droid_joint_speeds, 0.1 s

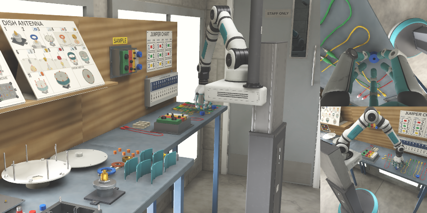R joints 48 43 104 0 33 -144, 408 -389 53, 0 0 -100, -10 100 0, 40, tips 0 -28 147, 26 -8 146, 16 22 147, -16 22 147, -26 -9 146. Torso joints 778. Base. Camera -515 1938 540, 46 -87 -19, -88 -47 0

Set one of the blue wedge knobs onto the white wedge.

[0.00, 0.04, -0.02, 0.00, -0.02, 0.00, 0.75, 0.000, 0.000, 0.000, 0.000, 0.000, 0.000, 0.000, 0.000, 0.000, 0.000, 0.000, 0.000, 0.000, 0.000, 0.000, 0.001, 0.000, 0.000, 0.00]
